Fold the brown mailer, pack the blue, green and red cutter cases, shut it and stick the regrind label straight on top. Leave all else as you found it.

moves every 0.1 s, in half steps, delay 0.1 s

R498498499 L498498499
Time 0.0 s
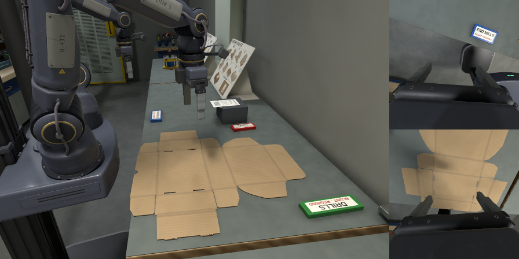C526 R498573422500600500532500405110e446483372 L424575546500600500532500405110e367481506

B497496494
B490485480
B481472462
B474463449
B470459442
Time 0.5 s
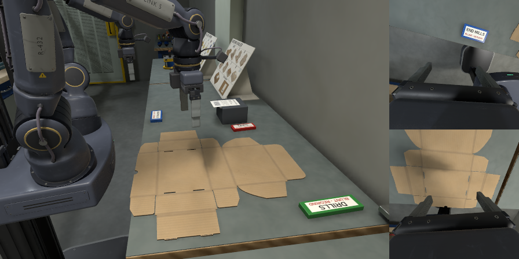C526 R496573410500600499527499404110e440483362 L428575538500600499526500404110e369481500

R497500500 B472460444
B478469456
B486480473
hold
hold
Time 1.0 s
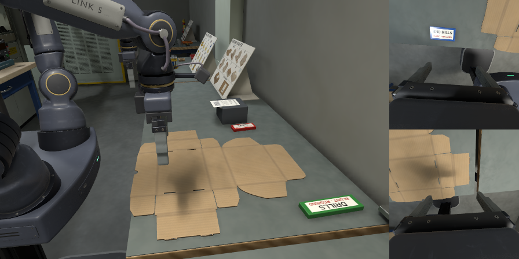C526 R482573370500600500510500400110e421483334 L438574508500600500510501400110e373481482

hold
L498500499
hold
hold
hold
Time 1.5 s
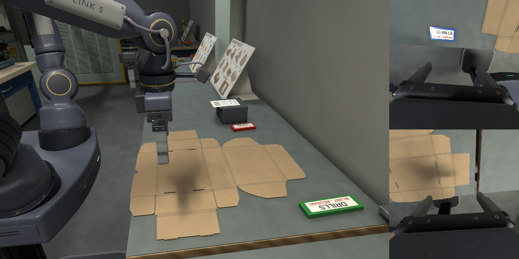C526 R482573370500600500510500400110e420483334 L438575508500600500509500400110e373481482

hold
R498506499e500508500 L498506499e500508500
R498522499e500522500 L498522499e500522500
R497538500e502538501 L498538499e502536501
R497550500e503544500 L497548500e504542501
R498550499e503544500 L497550500e504542501
